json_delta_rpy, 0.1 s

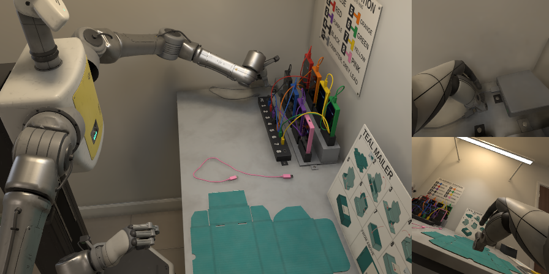R 275 -237 100, 84 31 -44, 47 -2 88, 9, tips 17 33 122, 18 68 124, 7 47 81, -11 44 71. L 746 570 45, 39 5 -92, 16 -99 2, 4, tips 17 -37 121, 19 -66 123, 7 -49 69, -11 -46 61. Base. Camera 399 -912 1025, 3 76 -65, 100 -8 -4

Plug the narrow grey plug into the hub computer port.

{"left": {"position": {"x": -14.6, "y": -7.2, "z": -3.6}, "rotation": {"roll": -0.5, "pitch": 3.8, "yaw": 0.3}, "grip": 0.06, "middle": {"middle_x": 0.0, "middle_y": 0.0, "middle_z": 1.1}, "ring": {"ring_x": 0.0, "ring_y": 0.6, "ring_z": 2.0}}}
